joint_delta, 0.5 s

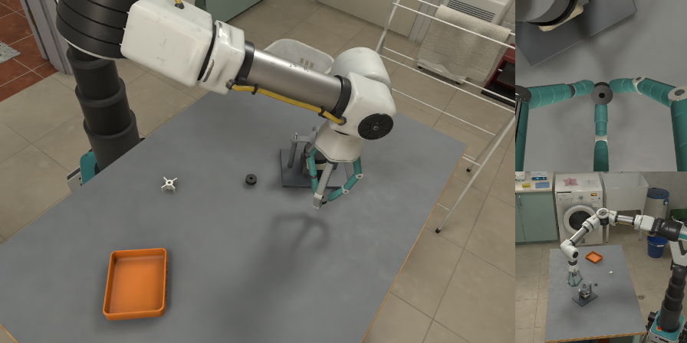R joints -43 93 21 73 -81 70 -121, 396 -658 52, -1 0 -100, 24 -97 0, 19, tips 0 -15 199, 14 8 199, -15 8 200. Torso joints 427. Base. Camera 63 -1062 706, 27 59 -76, 94 -34 7

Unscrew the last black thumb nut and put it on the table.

R432531467477569413562485t500508498i488494496m512493496 B500500500
